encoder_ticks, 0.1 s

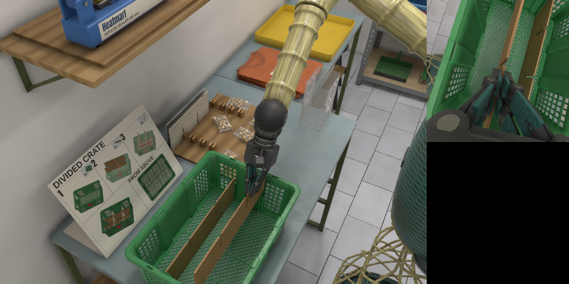R joints 114 13 63 117 101 41 6, 542 201 213, 0 34 -94, 100 1 0, 3. Torso joints 711. Camera 234 889 1134, 39 -60 -70, -85 -52 -2
3349,2192,2761,3382,3195,2515,2119,3,711

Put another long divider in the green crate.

3332,2180,2736,3380,3154,2492,2142,0,711
